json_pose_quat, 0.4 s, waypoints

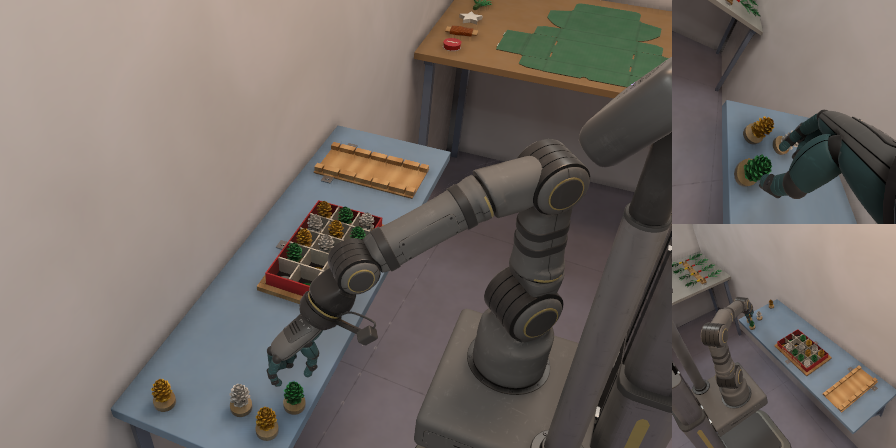R 351 288 77, 0 -1 -100, 70 71 -1, 22, tips 12 15 104, 12 63 105, 5 36 62. Base. Camera 13 876 966, 31 -69 -65, -91 -41 0
{"arm": {"position": [0.351, 0.288, 0.077], "rotation": [0.000, -0.379, -0.925, 0.004], "gripper": 0.022, "thumb": [0.012, 0.015, 0.104], "index": [0.012, 0.063, 0.105], "middle": [0.005, 0.036, 0.062]}, "base": [0.000, 0.000, 0.000]}

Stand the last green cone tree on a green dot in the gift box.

{"arm": {"position": [0.351, 0.288, 0.049], "rotation": [0.001, -0.319, -0.948, 0.003], "thumb": [0.012, 0.017, 0.104], "index": [0.012, 0.062, 0.105]}}
